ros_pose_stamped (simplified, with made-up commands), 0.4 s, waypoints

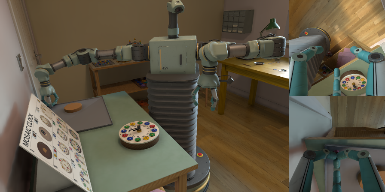R 250 -794 813, 0 0 -100, -10 99 0, 3, tips 0 -9 131, 8 4 131, -9 5 133. L 410 188 947, 0 0 -100, 90 44 0, 80, tips 0 48 147, 42 -24 147, -41 -24 146. Base. Camera 1308 113 1368, -89 -22 -39, -21 97 -6
right_pose: {position: {x: 0.2501, y: -0.7942, z: 0.8132}, orientation: {x: 0.051, y: -0.999, z: -0.002, w: 0.001}}
right_gripper: {position: 0.0031}
right_thumb: {thumb_x: 0.0000, thumb_y: -0.0092, thumb_z: 0.1311}
right_index: {index_x: 0.0078, index_y: 0.0042, index_z: 0.1312}
right_middle: {middle_x: -0.0092, middle_y: 0.0053, middle_z: 0.1327}
left_pose: {position: {x: 0.4098, y: 0.1878, z: 0.9473}, orientation: {x: -0.529, y: -0.849, z: 0.002, w: 0.000}}
left_gripper: {position: 0.0797}
left_thumb: {thumb_x: 0.0000, thumb_y: 0.0481, thumb_z: 0.1467}
left_index: {index_x: 0.0416, index_y: -0.0238, index_z: 0.1466}
left_middle: {middle_x: -0.0411, middle_y: -0.0236, middle_z: 0.1464}
base: {forward: 0.0000, left: 0.0000, turn_left: 0.000}

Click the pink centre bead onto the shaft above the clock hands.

right_pose: {position: {x: 0.2550, y: -0.7863, z: 0.8116}, orientation: {x: 0.052, y: -0.999, z: -0.003, w: 0.001}}
right_gripper: {position: 0.0081}
right_thumb: {thumb_x: 0.0000, thumb_y: -0.0125, thumb_z: 0.1354}
right_index: {index_x: 0.0105, index_y: 0.0054, index_z: 0.1339}
right_middle: {middle_x: -0.0094, middle_y: 0.0056, middle_z: 0.1329}
left_pose: {position: {x: 0.4098, y: 0.1877, z: 0.9474}, orientation: {x: -0.529, y: -0.849, z: 0.002, w: 0.000}}
left_gripper: {position: 0.0798}
left_thumb: {thumb_x: 0.0000, thumb_y: 0.0484, thumb_z: 0.1463}
left_index: {index_x: 0.0413, index_y: -0.0236, index_z: 0.1469}
left_middle: {middle_x: -0.0407, middle_y: -0.0230, middle_z: 0.1464}
base: {forward: -0.0001, left: 0.0000, turn_left: 0.000}
